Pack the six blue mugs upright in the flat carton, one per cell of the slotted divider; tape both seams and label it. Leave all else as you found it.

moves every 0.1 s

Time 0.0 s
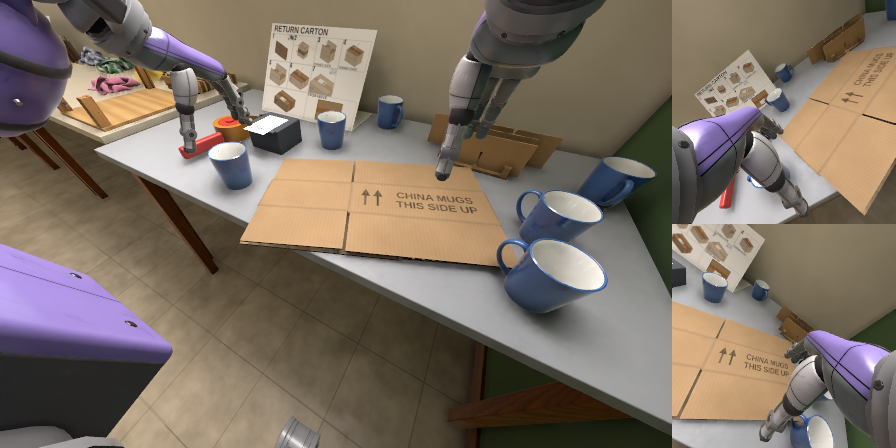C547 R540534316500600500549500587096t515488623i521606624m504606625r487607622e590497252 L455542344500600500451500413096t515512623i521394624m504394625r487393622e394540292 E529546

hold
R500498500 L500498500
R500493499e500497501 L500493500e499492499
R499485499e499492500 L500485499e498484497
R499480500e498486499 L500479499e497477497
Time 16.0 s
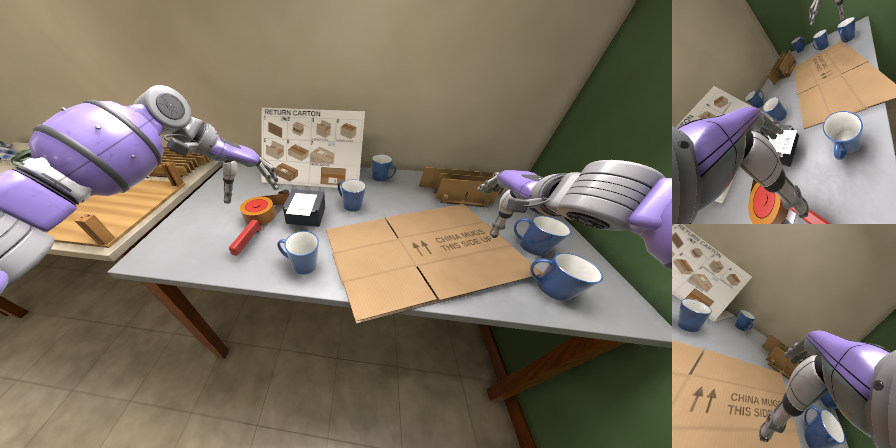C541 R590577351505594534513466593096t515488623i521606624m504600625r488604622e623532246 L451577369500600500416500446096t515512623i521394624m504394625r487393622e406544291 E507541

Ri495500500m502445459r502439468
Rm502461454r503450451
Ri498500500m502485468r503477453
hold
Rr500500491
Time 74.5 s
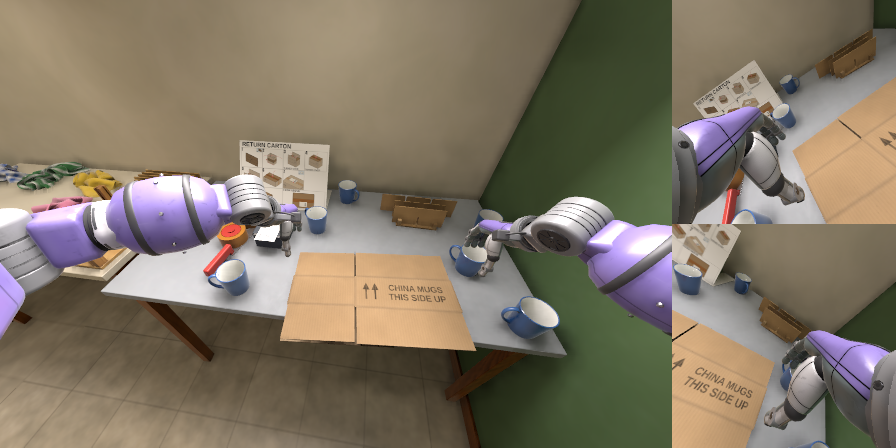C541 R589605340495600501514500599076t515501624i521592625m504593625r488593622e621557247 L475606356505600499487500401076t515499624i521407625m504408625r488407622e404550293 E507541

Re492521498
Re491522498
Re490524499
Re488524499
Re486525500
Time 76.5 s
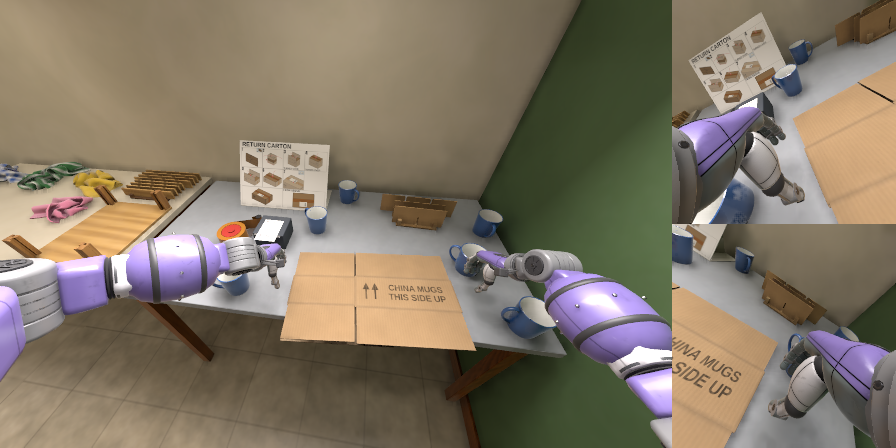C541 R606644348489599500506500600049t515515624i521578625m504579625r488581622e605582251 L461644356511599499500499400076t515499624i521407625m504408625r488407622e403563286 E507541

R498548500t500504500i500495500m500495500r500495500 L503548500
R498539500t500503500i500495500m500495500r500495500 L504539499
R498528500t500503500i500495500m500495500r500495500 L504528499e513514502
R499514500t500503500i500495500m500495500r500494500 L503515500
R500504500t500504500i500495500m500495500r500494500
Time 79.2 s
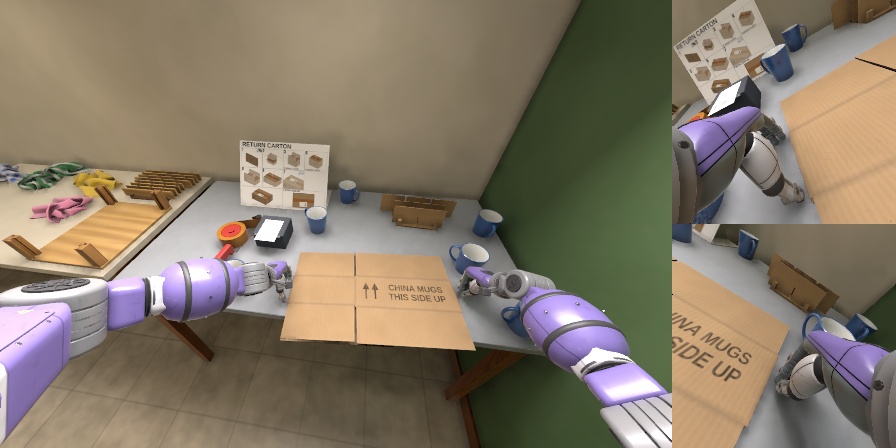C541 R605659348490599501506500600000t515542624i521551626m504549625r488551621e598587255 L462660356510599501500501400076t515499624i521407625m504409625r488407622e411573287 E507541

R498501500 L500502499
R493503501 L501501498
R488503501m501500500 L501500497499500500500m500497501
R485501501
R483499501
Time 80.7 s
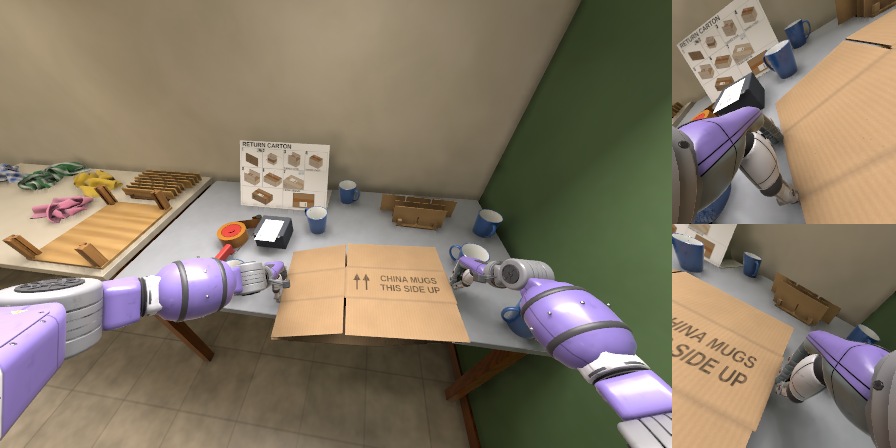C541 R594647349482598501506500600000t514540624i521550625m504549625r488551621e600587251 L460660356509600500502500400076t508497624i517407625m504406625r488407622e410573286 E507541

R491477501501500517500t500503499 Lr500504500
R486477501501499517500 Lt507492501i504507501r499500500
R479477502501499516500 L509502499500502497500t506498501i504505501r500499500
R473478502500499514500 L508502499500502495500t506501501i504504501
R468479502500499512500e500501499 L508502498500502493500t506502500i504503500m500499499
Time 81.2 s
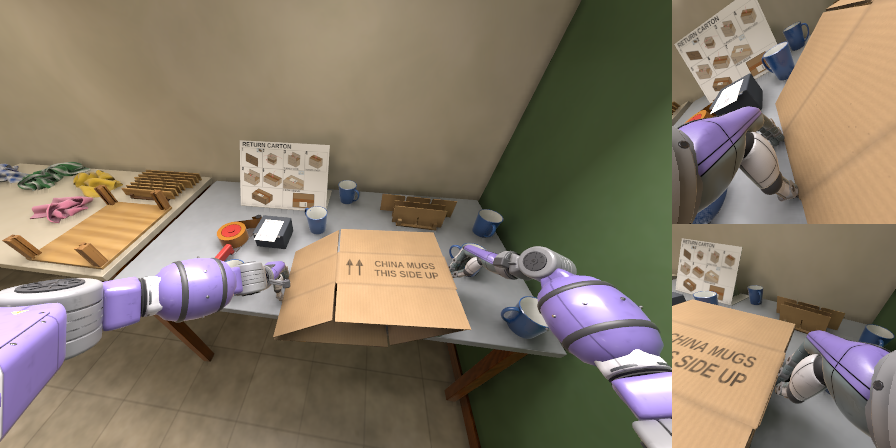C541 R586633350454589503507500600000t514540624i521549625m504549625r488551621e602586251 L461660356512599500501500400069t510493625i518408626m504410626r488408622e410573286 E507541

R469479501501499509500 L504502499500501493500t505502500i503501500m500499500
R468482501500499508500 L504502499500501492500t505503500
R469480502500500507500 L501502499500500492500
R468481502500500505500 L501502499500500491500t502502500
R472486501500500503500i500499499 L502502499499501492500t502502500i501499500m501499501
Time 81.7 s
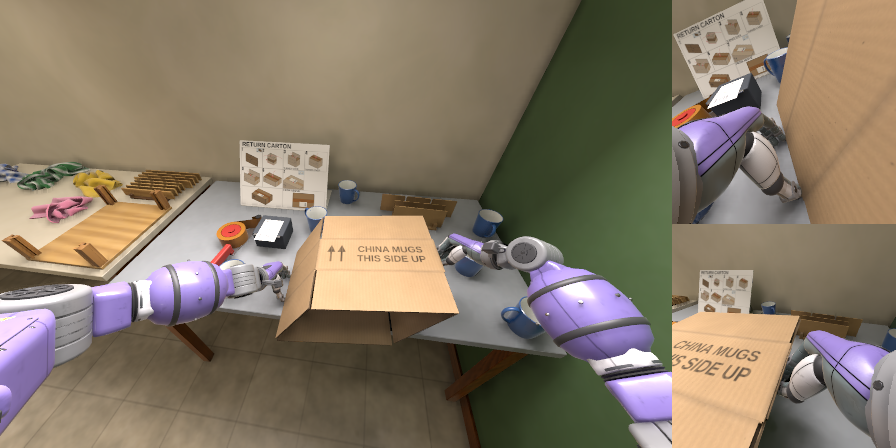C541 R570622350443582503506500600000t514540624i521550626m504549625r488551621e601587250 L462660355524597501501501400071t513495625i520409626m503410625r488408622e407573284 E507541

R481491502500500503500 L502503499499501494500
R494498501500500504500t501503499 L503503499499501498500
R512509500500500505500 L504503498499500503500m500499500
R525519499501500505500 L505503498499500507500
R528524499501500505500 L505503499499501508500
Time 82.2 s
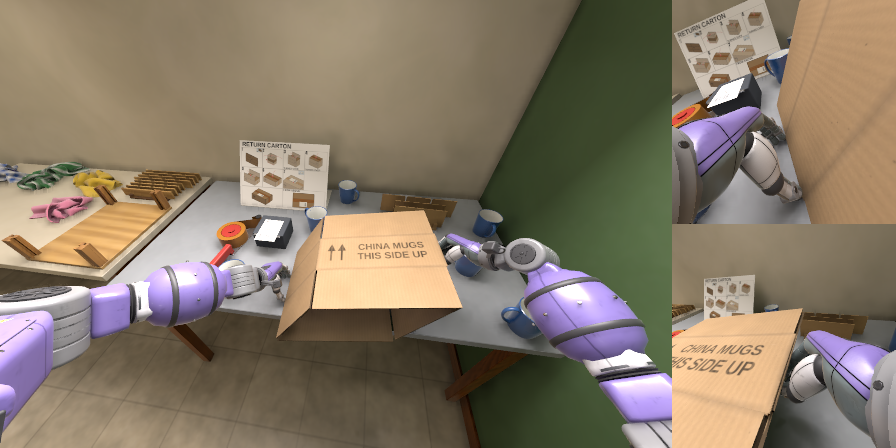C541 R570623350437578504506500600000t515541623i522551625m504550625r488551621e600588250 L462660355523597501501501400073t514496625i521408625m504408625r488407622e408573283 E507541

R525527499500500505500 L504502499499501509500t501501500
R523529499500500505500 L503502499499501509500
R518524499500500505500 L502502499499500507500t501501500
R510513500
Ri499497500 L501501500
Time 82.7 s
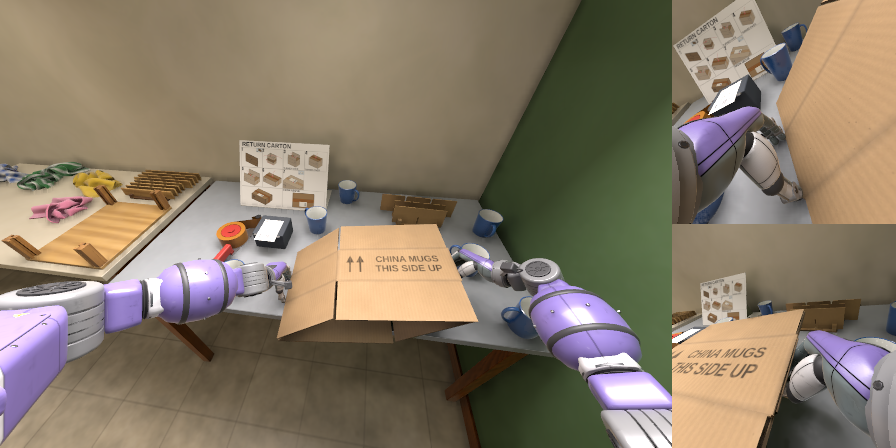C541 R580635350430571504506501600000t515541623i522551625m504550625r488551621e597589253 L462660355511599500501500400074t514497625i521408625m504408625r488407622e410574285 E507541

R500501500t501503500
Rt501504500
L500494496501501500500t501492500i500506500m500502500r500507500
L498475487506502498500t502479499i500513500m500506499e478488487
Rt501503499 L497459479511503495500t502467496i500519499m500510499e467483477
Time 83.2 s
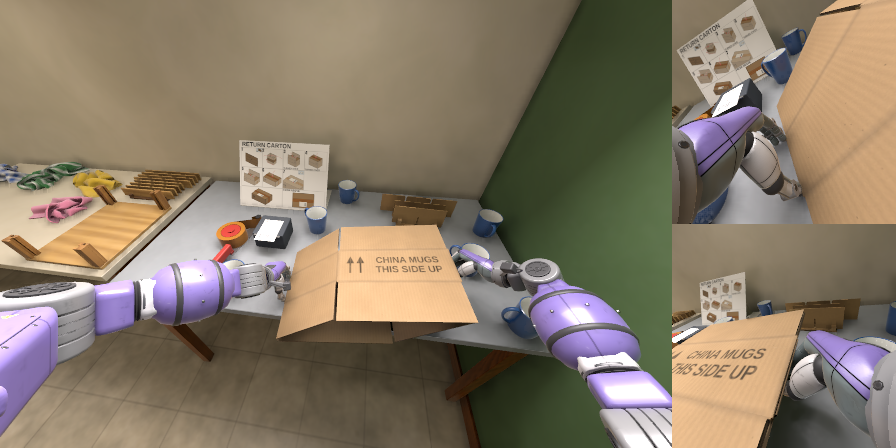C541 R580636350430572504506501600000t515541624i521551626m504550625r488551621e596589253 L462656353512599504499504400061t515489625i521414626m504410625r488412622e406572283 E507541

L499457474513504494500t503464491i500522497m500514498r500506500e467485472
L504467475512503495500t499506501i501500500m500501501r500502500e476491475
L504483486507502497500t498517503i500496501m500502501r500505500
L502495496t498516504i500495501r500506500
Lt500507501i500499500m500506500
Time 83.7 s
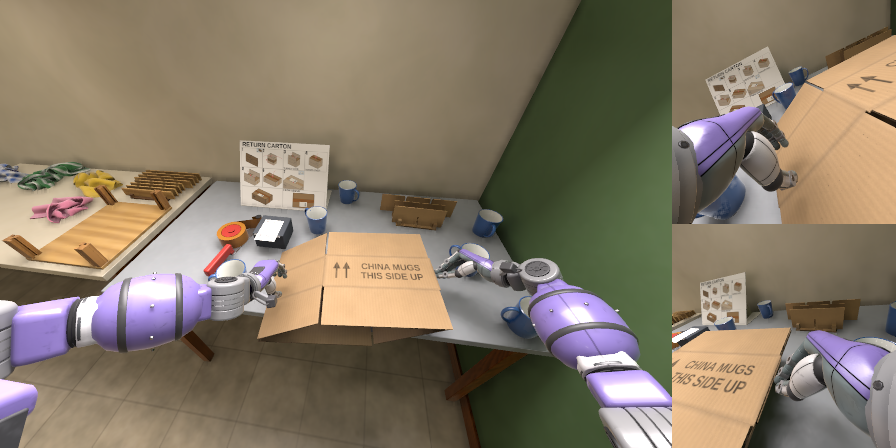C541 R580636350430572504506501600000t515541624i521551626m504550625r488551621e596589253 L463642345519596519496520402043t515479624i521424625m504419625r488419622e396567274 E507541

Lt500503500
hold
L502497496502500499500
L510490483508502497500
L517484470514504494500
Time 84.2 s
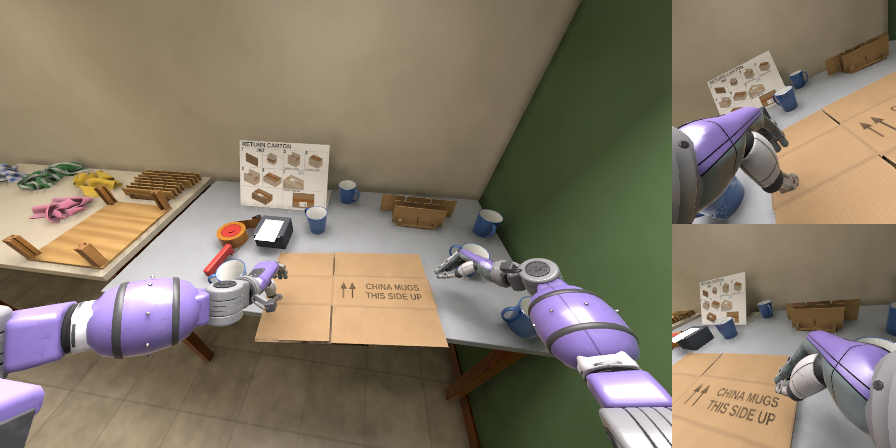C541 R580636350431572504506501600000t515541624i521551626m504550625r488551621e597589253 L465640342521595523495525403043t515482624i521424625m504424625r488422622e395568271 E507541

L520482464516504493500
L523481462517504492500
L523482464517504493500e498510481
L524482462517505493500e500511483
L523482462517505492500e502513483
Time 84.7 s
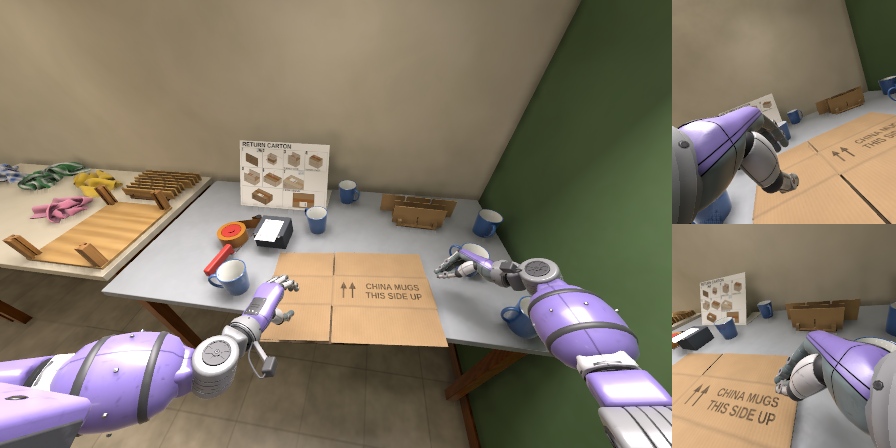C541 R580636350430572504506501600000t515541624i521551626m504550625r488551621e596589253 L477629323535581548493553416044t515482624i521424625m504424625r488423622e392573260 E507541

L524485464517505492500e506518484
L530492470517505493500e514525488
L536500474517505493500e523533491
L540504478517504492500e529535493
L542506480516504493500e534535495
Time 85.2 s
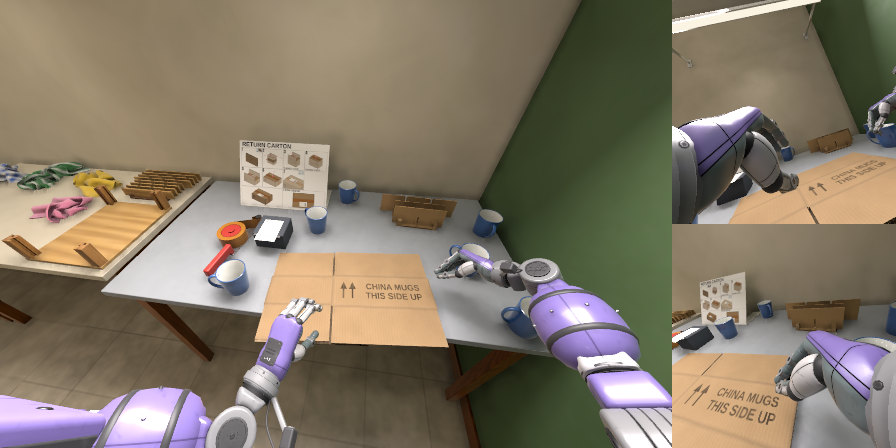C541 R580636350431572504506501600000t515541624i521551626m504550625r488551621e597589253 L494625308549557566495577437044t515482624i521424625m504424625r488423622e401587254 E507541

L545506486514504494500e538532499
L548506494511504495500e541530503
L550504505e542526507
L544502512e537519508
L526500509e522509505
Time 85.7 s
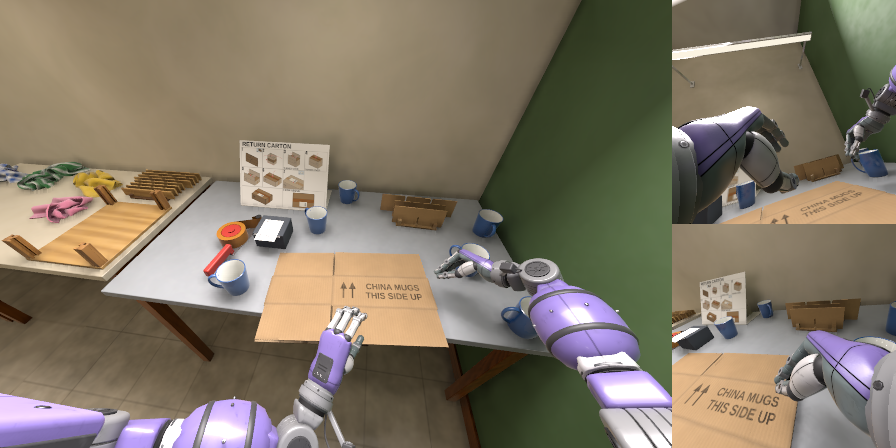C541 R580636350431572504506501600000t515541624i521551626m504550625r488551621e597589253 L519627307556542572498587450044t515482624i521424625m504424625r488423622e422601255 E507541

Le507502502
hold
L499501499500500500500
L500500500
L496500503498499502500t500497500i500503500m500504500r500504500
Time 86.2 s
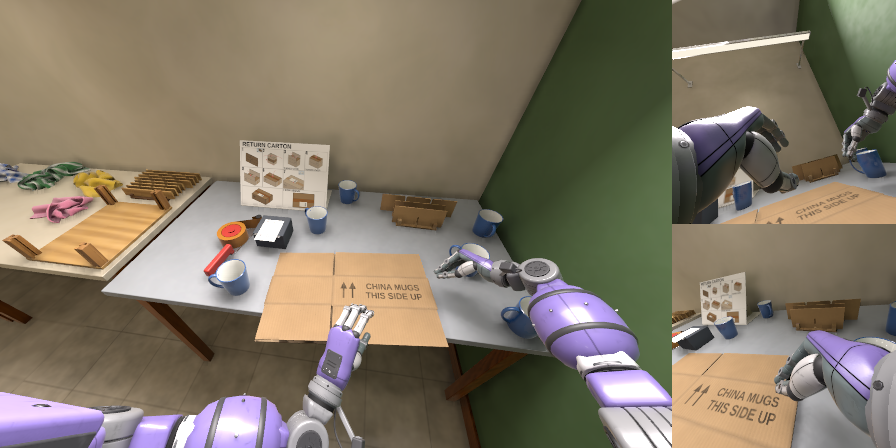C541 R580636350431572504506501600000t515541624i521551626m504550625r488551621e596589253 L521627308555542572498587450044t515482624i521424625m504424625r488423622e424602256 E507541

L483500512493497506500t500496500i500505500m500505500r500505500
L471501521489495510500t500496500m500505500r500505500
L467500524488494512500t500496500i500504500m500505500r500505500
L467500525488493513500t500497500i500504500m500505500r500505500
L467500525487493513500t500497500i500504500m500505500r500505500e480483511
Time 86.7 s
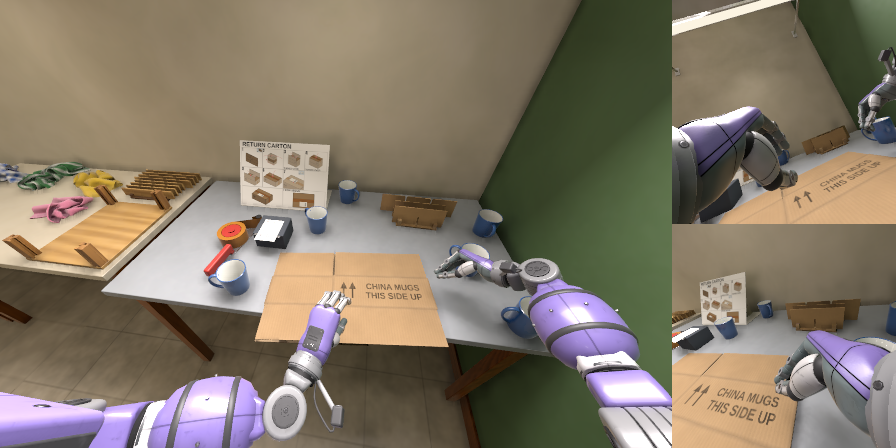C541 R580636350431572504506501600000t515541624i521551626m504550625r488551621e597589253 L507628318539564566489575435031t515477624i521430625m504432625r488430622e413596257 E507541

L468501524487493512500t500496500i500504500m500505500r500505500e482482514
L467501525487493512500t500496500i500504500m500505500r500505500e484481515
L468501525487494512500t500496500i500504500m500505500r500505500
L467501525487494513500t500496500i500504500m500505500r500505500
L466501526487493513500t500496500i500504500m500505500r500505500
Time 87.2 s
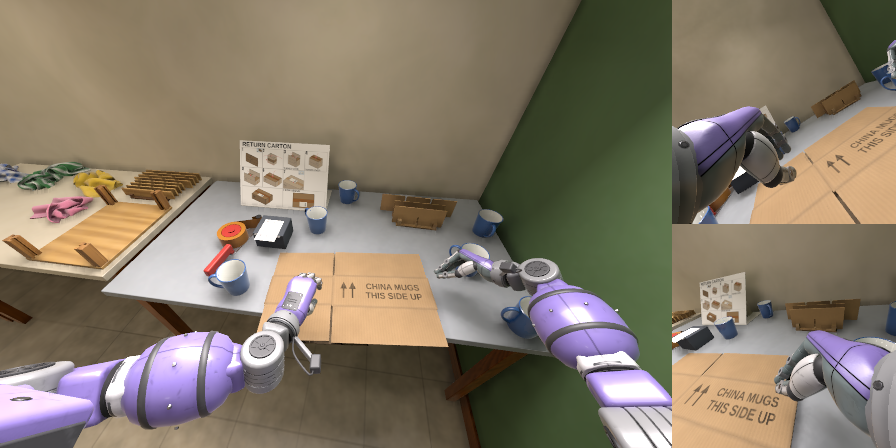C541 R580636350431572504506501600000t515541624i521551626m504550625r488551621e597589253 L490629330518582554483556419020t515472624i521436625m504439625r488437622e405586265 E507541

L464502528487493512500t500496500i500504500m500505500r500505500
L462503529486494510500t500496500i500504500m500505500r500505500e490477518
L459502531485494509500t500496500i500505500m500505500r500505500e490475518
L457502532485493509500t500496500i500505500m500505500r500505500e493477517
L456503533486493508500t500495500i500505500r500505500e496480516
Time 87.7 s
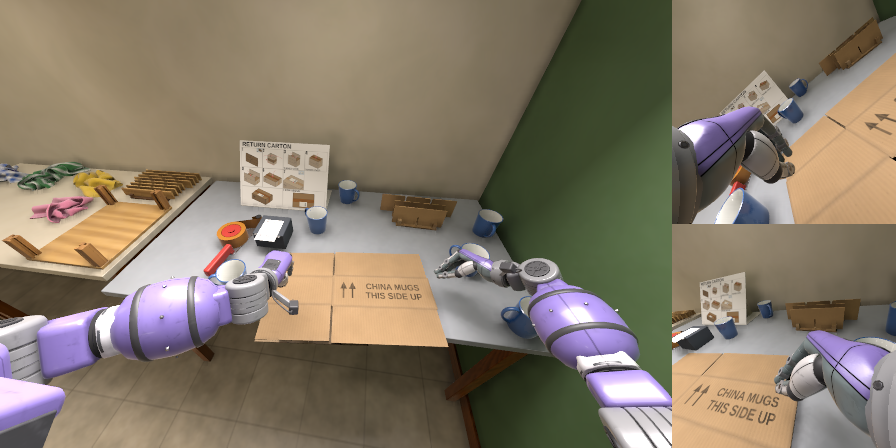C541 R580636350431572504506501600000t515541624i521551626m504550625r488551621e597589253 L466631346493595529486528405005t515466624i521443625m504447626r488446622e401574274 E507541

R500500500 L456503533486494508500t500495500i500505500
L458503532486494509500t500495500i500505500
L460506531486494508500t500495500
L471518523490495506500i500501500
L481531515494497504500t501489496i499507497m500503498
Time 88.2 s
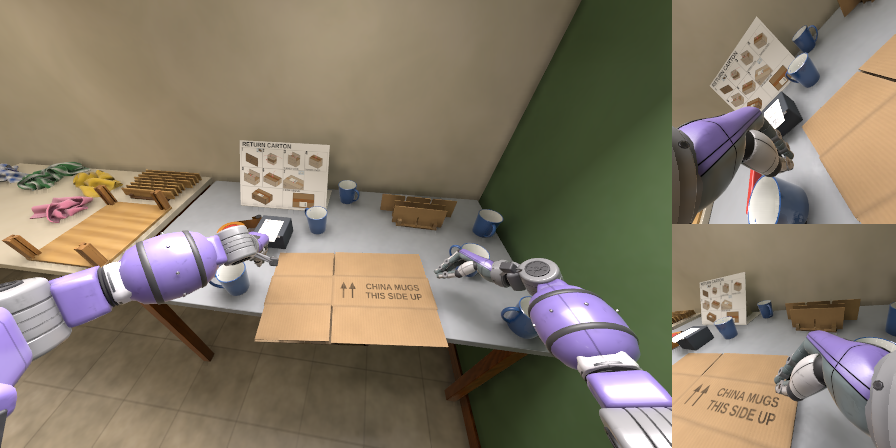C541 R580636350431572504506501600000t515541624i521551626m504550625r488551621e597589253 L445636362478597504494503400000t515460625i521448626m504449625r488449622e403569282 E507541

L491544506497499502500t502477490i498514494m500507497
L497549501m500506497
L501543499t502489496i499509497m500503499e516517501
L503533499t501499499i501504499m500499500e513512501
L508521499t501500499i501503499
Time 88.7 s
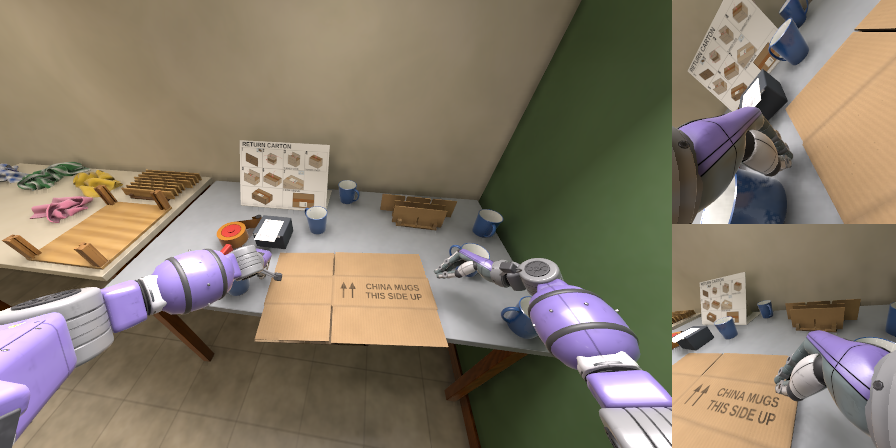C541 R580636350431572504506501600000t515541624i521551626m504550625r488551621e597589253 L442656363476597500495499400000t514456623i520448626m504451625r488449622e412577284 E507541

L515514498
L523505499i500502499
L528501499m500501500
L532501498
L527496499
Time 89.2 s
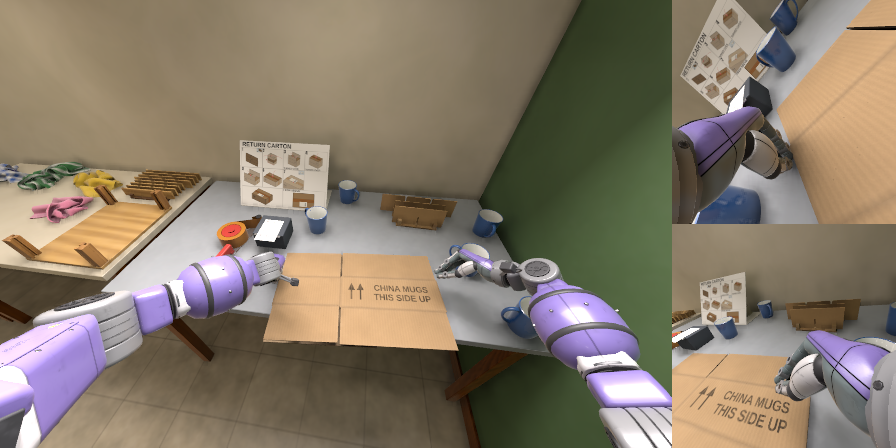C541 R580636350431572504506501600000t515541624i521551626m504550625r488551621e597589253 L454660363476597501495500400000t514459623i521449625m504451625r488449622e419582286 E507541

L515481499
L505465501
Ri500498499 L503454500e485481505
L505455499e487481506
L504472500
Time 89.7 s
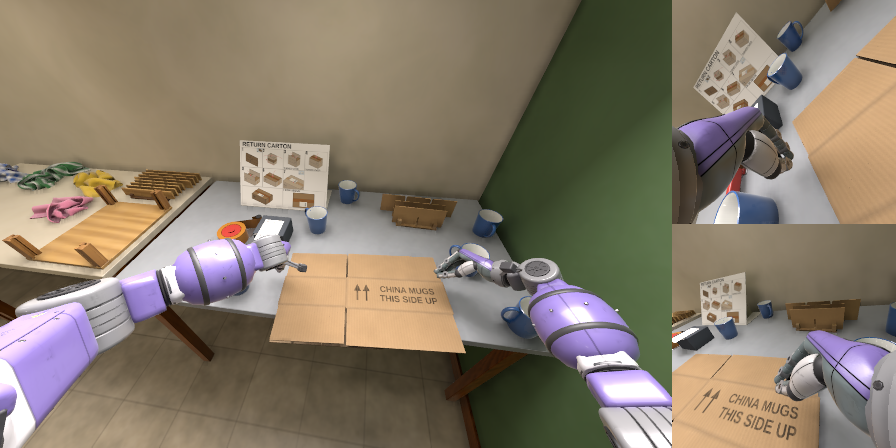C541 R580635350431572504506500600000t515541624i521551626m504550625r488551621e597589253 L459642363476597502495501400000t515459623i521449626m504451625r488449622e415576288 E507541

Rt500502499
L500499501
hold
Ri500497499
Rt501503499
L501500500
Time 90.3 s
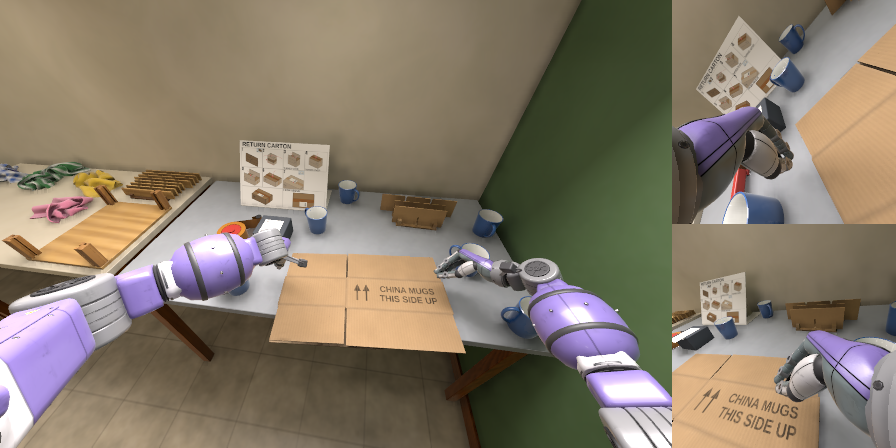C541 R580636350431572504506501600000t514541624i522551626m504550625r488551621e597589253 L460640362476597501495500400000t515459623i521449626m504451625r488449622e415575288 E507541

hold
Ri499497499
hold
Li500503499
hold
Le499494504
Le497485509
L500500500e497479513
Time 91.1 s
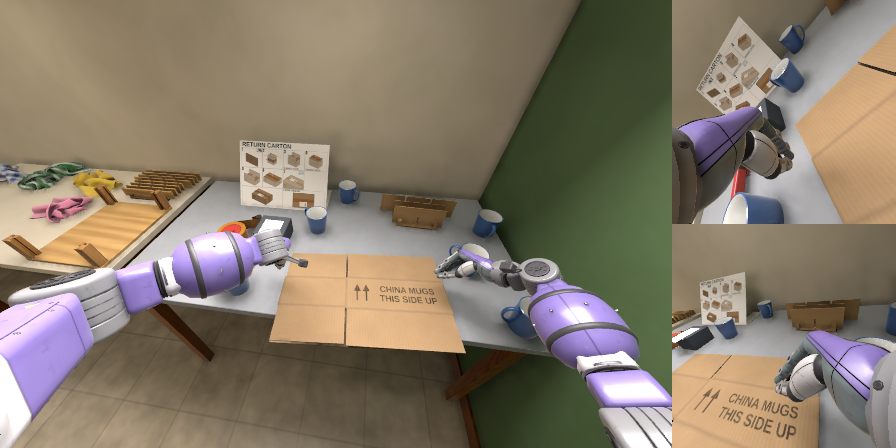C541 R580636350431572504506501600000t515541624i521551626m504550625r488551621e597589253 L460640362476597501495500400000t515459623i522449625m504451625r488449622e414572290 E507541

Le498478513
Le500478513
Le502478512
Le503478512
Lt501496500i499503499e504478513
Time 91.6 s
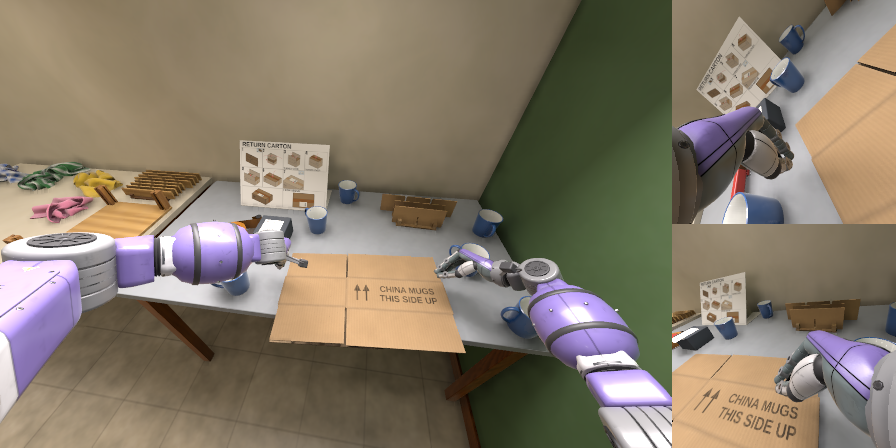C541 R580636350431572504506501600000t515541624i521551626m504550625r488551621e597589254 L460640363476597501495500400000t515459623i522449625m504451625r488449622e415560297 E507541

Le506479513
Le507478512
Le509478512
Lt501497499e507484508
Li500503499
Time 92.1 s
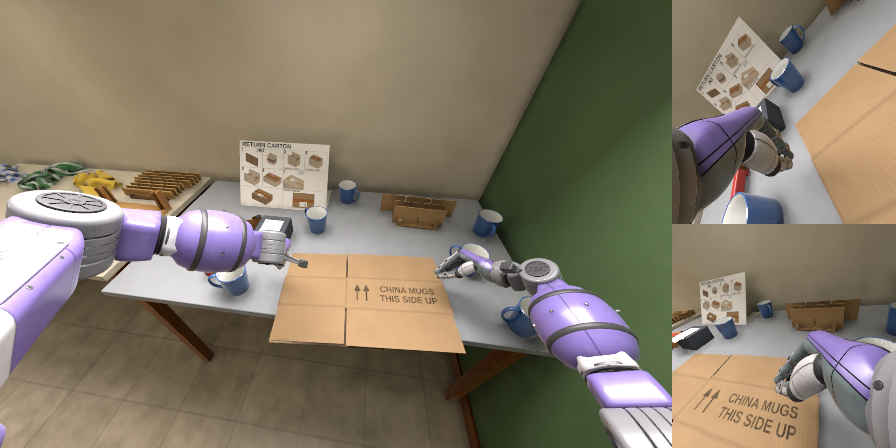C541 R580636350431572504506501600000t515541624i521551626m504550625r488551621e597589253 L460640362476597501495500400000t515458624i521449626m504451625r488449622e418550303 E507541

hold
Lt500498499
L500500500
hold
Re494505501
Re487509502
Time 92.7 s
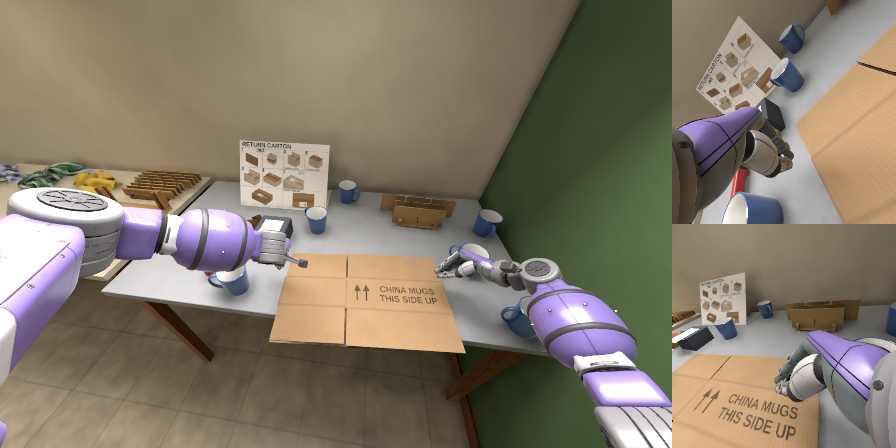C541 R580636350430572504506501600000t515541624i521551626m504550625r488551621e596590253 L460641362476597501495500400000t515459624i522449626m504451625r488449622e418550303 E507541

Re483511503
Re482510505
Re482509506 Lt501497499i499503499
Re481508507
hold
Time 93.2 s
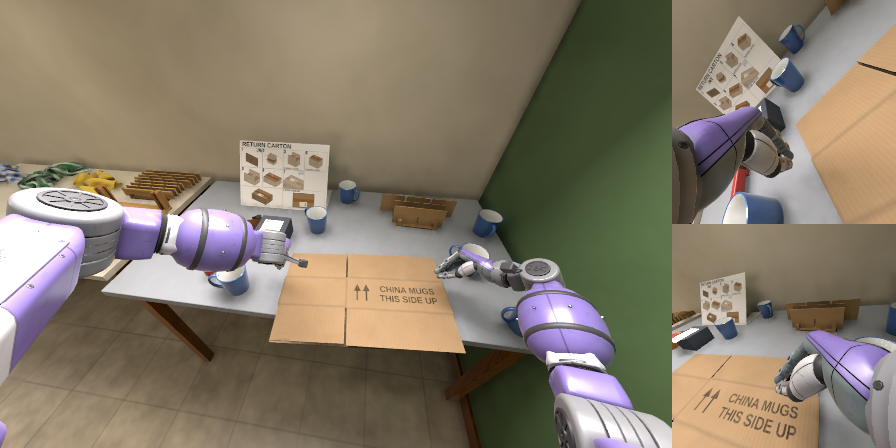C541 R580636350430572504506501600000t515541624i521551626m504550625r488551621e586595256 L460641362476597501495500400000t515458624i521449626m504451625r488449622e418550303 E507541

hold
hold
R507501499500500493500 L497500497500499496500
R513502498499500486500e503501495 L494501494500499493500t500503500i500497500m500494501r499494501
R514503497499500483500 L492501493500499491500t500521502i501483502m499478503r498477502
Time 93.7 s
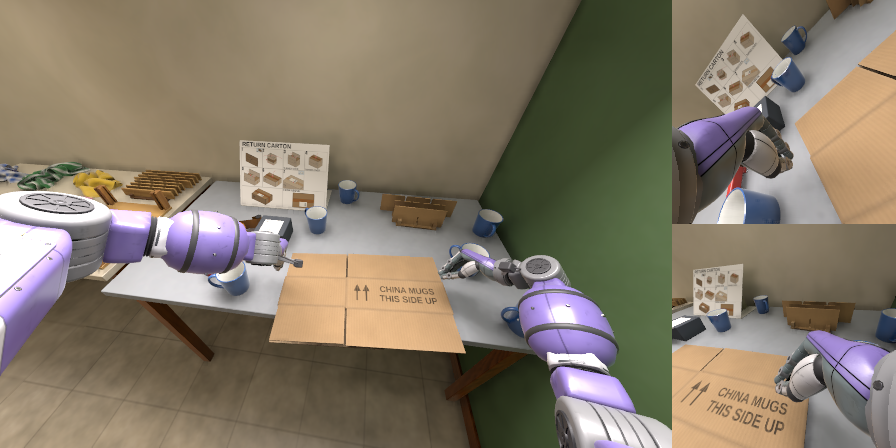C541 R584637349441580503506501600000t515541624i521551626m504550625r488551621e586595255 L459641361483598501496500400000t514460624i521447626m504447625r487446623e415550301 E507541

R514504497499500483500 L493501492500499491500t500536502i501468502m499467502r499466501
R515504497499500483500 L493500493500499491500t500535500i500468500m500469500r501467499
R515503498499500483500 L493500493500499491500i499479498m501481498
R515504498499500483500 L493501493500498491500i499488497m501488498r501490498
R514504497499500483500 L493501493499498491500
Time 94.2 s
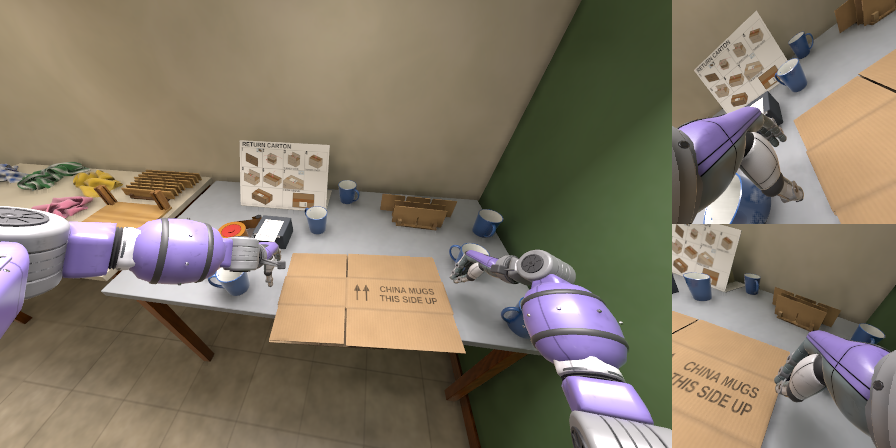C541 R593639348469595502507501600000t515541624i521551626m504550625r488551621e589595252 L455641357499600500499500400073t515498625i521410625m504410626r488408622e407550295 E507541

R514504497499500483500 L493501493499499491500
R514506498499500484500 L494503494500499491500
R509520498499500489500 L497516495500499494500e498507495
R503532499499500494500 L500530497500500497500e507516501
R499536500500500497500 L503535499500500498500e512521503
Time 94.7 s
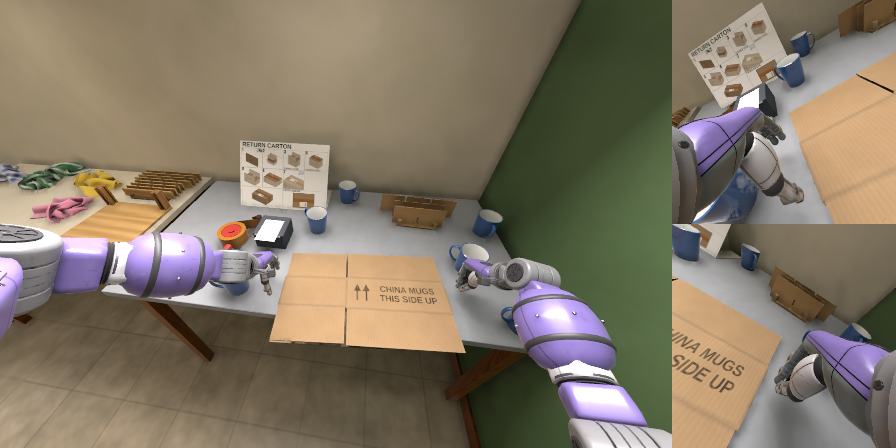C541 R598650347489599500507501600000t515541624i521551626m504550625r488551621e589596251 L454650354510599500499500400076t514499624i521408625m504408625r488407622e404553291 E507541

R498532500i500498499 L503533499e512522503
R498525500 L503526500
R498520499 L503521499
R500511500 L502511500
R500504500 L501504500
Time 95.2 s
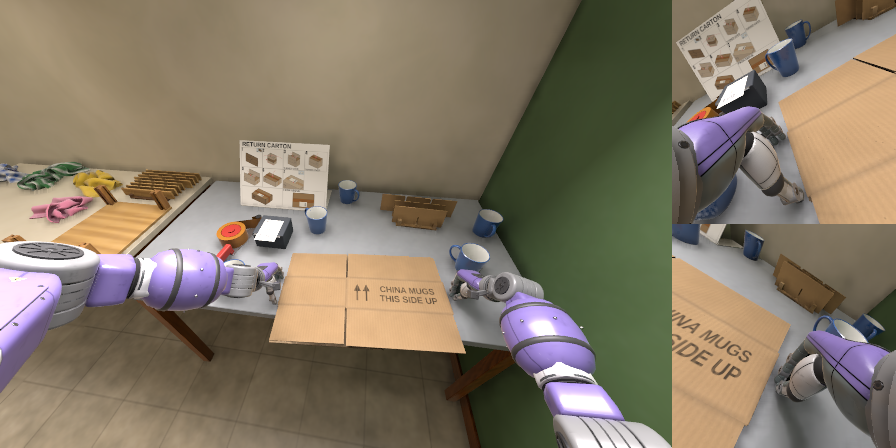C541 R598660347489599500507501600000t515541624i521551625m504550625r488551621e585597252 L456660354511599500500500400076t514499624i521408625m504408625r488407622e409562292 E507541

hold
hold
R492499501
R485498501 L499501500
R481498501i499497499
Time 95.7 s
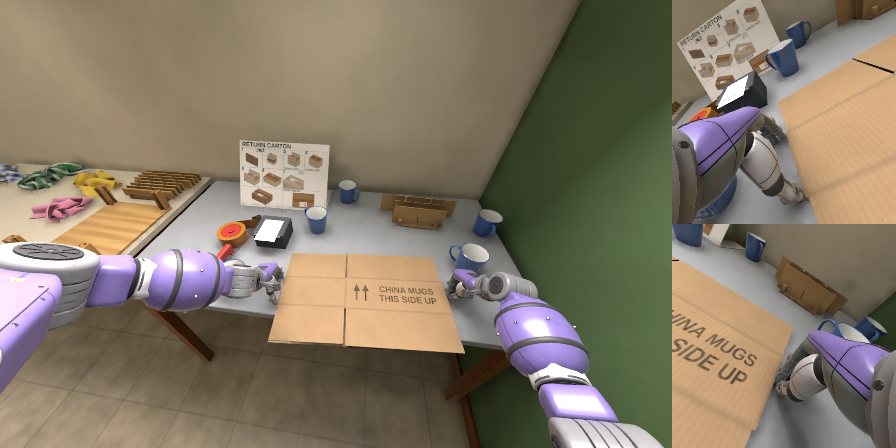C541 R594660347490599500507500600000t515541624i521551625m504550625r488551621e584598252 L455660354511599500500500400076t514499624i521408625m504408625r488407622e409562292 E507541

R481499501
R481499501 Lt502500500
R479497501 Li502500501
R481493502 Lt506500500i502500501
R485490502500499502500t501503499
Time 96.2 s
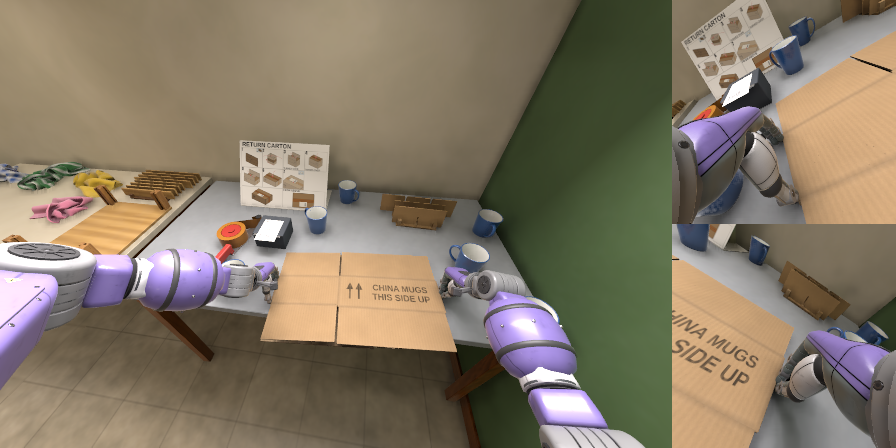C541 R588657347491600501508500600000t514541624i520551625m504550625r488551621e581600250 L453660355509600501502500400075t508498624i517407625m504408625r488407622e408562292 E507541

R487486501500499504500 Lt510501501i506501501
R489483501500499506500 Lt512501501
R490480501500499507500t501503499 Lt513501501i507501501
R491479501500499509500i501498500 Lt514501501i508501501
R494479501500499513500t501503499 Lt515502501
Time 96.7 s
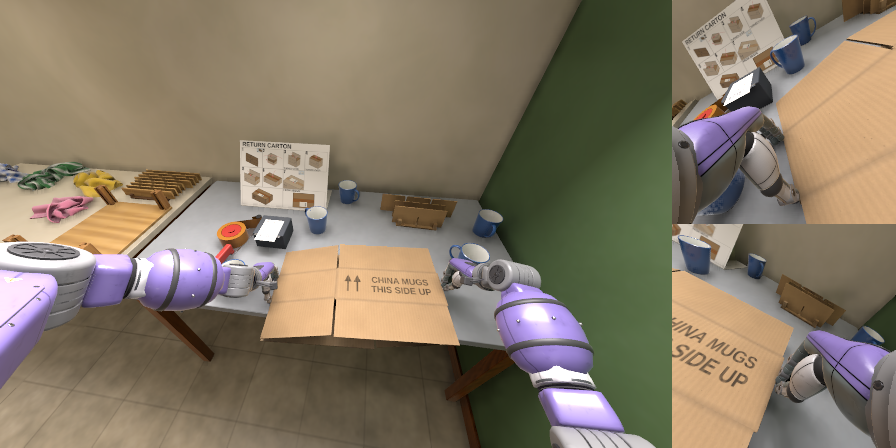C541 R587646348481598501508500600000t514540624i520550625m504550625r488551621e584599250 L452660355509600501502500400076t510498624i518407626m504408625r488407622e408562292 E507541

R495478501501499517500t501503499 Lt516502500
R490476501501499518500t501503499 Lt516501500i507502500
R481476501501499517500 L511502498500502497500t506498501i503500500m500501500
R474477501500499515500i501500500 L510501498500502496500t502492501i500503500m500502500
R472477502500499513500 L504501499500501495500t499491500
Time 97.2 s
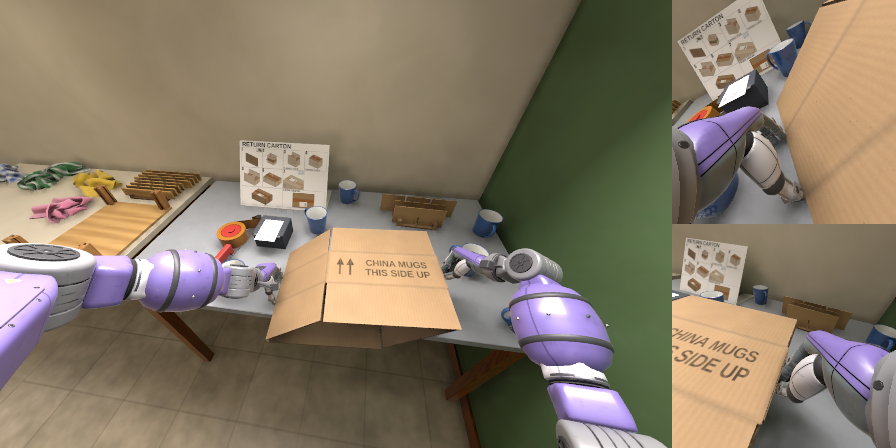C541 R578633348454589503507501600000t514540624i521550626m504550625r488551621e585598250 L455660354513599500500500400073t515496625i521408626m504409625r488407622e408562291 E507541

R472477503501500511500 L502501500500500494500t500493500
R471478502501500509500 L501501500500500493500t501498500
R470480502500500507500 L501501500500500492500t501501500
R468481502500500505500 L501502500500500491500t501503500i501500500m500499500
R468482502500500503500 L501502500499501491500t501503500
